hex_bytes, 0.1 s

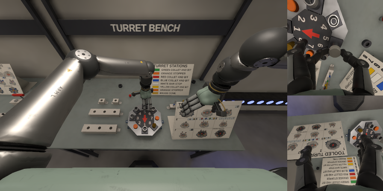R 263 398 239, 0 100 0, -100 0 0, 126, tips 0 -75 145, 23 74 147, 0 74 147, -23 74 147. L 11 599 434, -1 100 -2, -23 2 97, 24, tips 0 21 144, 23 -78 145, 0 -21 146, -23 -79 145. Base. Head 0 50. Camera 752, 0 77 64, 100 0 0

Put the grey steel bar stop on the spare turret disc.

8008008008008008000008008008008008008008008008008008008007FE80581E800800800ED5800800800800800800800800800800800800800800800800800
